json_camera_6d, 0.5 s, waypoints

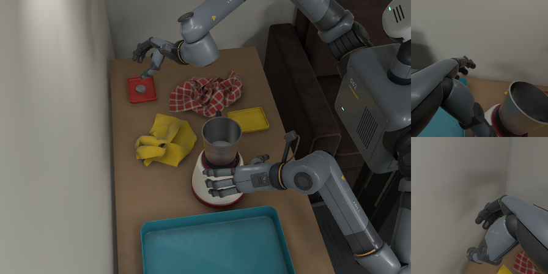R -181 -200 1310, -67 56 48, -31 -81 50, 48, tips 17 14 123, 26 79 124, 6 79 124, -13 40 66. L 77 77 1192, -28 -12 95, 92 -30 23, 96, tips 17 34 108, 31 -127 109, 6 -128 110, -20 -128 107. Camera 1241, 1 -64 -77
{"right": {"position": [-0.181, -0.200, 1.310], "rotation": [-0.670, -0.191, -0.717, -0.309, -0.807, 0.503], "gripper": 0.048, "thumb": [0.017, 0.014, 0.123], "index": [0.026, 0.079, 0.124], "middle": [0.006, 0.079, 0.124], "ring": [-0.013, 0.040, 0.066]}, "left": {"position": [0.077, 0.077, 1.192], "rotation": [-0.262, -0.944, -0.198, 0.924, -0.305, 0.230], "gripper": 0.096, "thumb": [0.017, 0.034, 0.108], "index": [0.031, -0.127, 0.109], "middle": [0.006, -0.128, 0.110], "ring": [-0.020, -0.128, 0.107]}}

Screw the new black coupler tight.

{"right": {"position": [-0.181, -0.200, 1.310], "rotation": [-0.670, -0.191, -0.717, -0.309, -0.807, 0.504], "gripper": 0.048, "thumb": [0.016, 0.015, 0.123], "index": [0.026, 0.079, 0.124], "middle": [0.006, 0.079, 0.124], "ring": [-0.013, 0.040, 0.065]}, "left": {"position": [0.077, 0.078, 1.193], "rotation": [-0.262, -0.944, -0.199, 0.924, -0.305, 0.230], "gripper": 0.096, "thumb": [0.017, 0.034, 0.108], "index": [0.032, -0.127, 0.109], "middle": [0.006, -0.127, 0.111], "ring": [-0.020, -0.128, 0.107]}}
